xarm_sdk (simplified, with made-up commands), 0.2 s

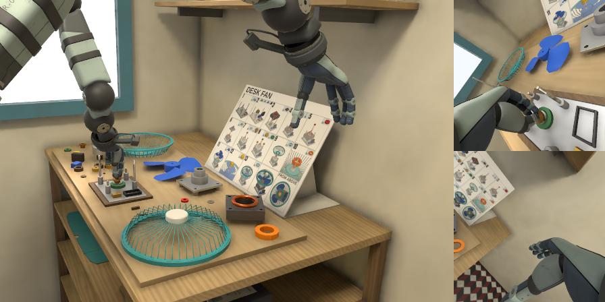R 620 -262 312, 0 0 -100, 100 0 0, 81, tips 13 -10 103, 18 89 104, 3 90 105, -11 90 102. L 440 292 56, 0 0 -100, -49 -87 0, 0, tips 13 -36 103, 19 -47 105, 5 -44 104, -9 -34 54. Base. Camera 122 -782 469, 50 81 -30, 86 -52 4
right.set_servo_cartesian([620.4, -261.9, 311.7, -179.9, -0.1, 90.0])
right.set_gripper_position(850)
right.move_thumb(12.5, -10.4, 103.3)
right.move_index(17.8, 89.0, 104.3)
right.move_middle(3.3, 89.6, 105.3)
right.move_ring(-10.5, 89.9, 102.2)
left.set_servo_cartesian([440.3, 292.1, 56.1, -180.0, -0.3, -29.4])
left.set_gripper_position(0)
left.move_thumb(13.5, -36.3, 102.9)
left.move_index(19.3, -47.5, 104.7)
left.move_middle(5.3, -44.4, 104.1)
left.move_ring(-8.6, -33.6, 54.0)
base.move(0.0, 0.0, 0.0)

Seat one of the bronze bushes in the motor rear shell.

right.set_servo_cartesian([620.4, -261.7, 311.7, -179.9, -0.1, 90.0])
left.set_servo_cartesian([439.8, 292.1, 54.9, -180.1, -0.2, -29.4])
left.move_thumb(12.5, -31.3, 104.9)
left.move_index(20.3, -47.4, 105.8)
left.move_middle(5.3, -47.4, 105.1)
left.move_ring(-8.6, -33.6, 55.0)
base.move(0.2, 0.0, 0.0)
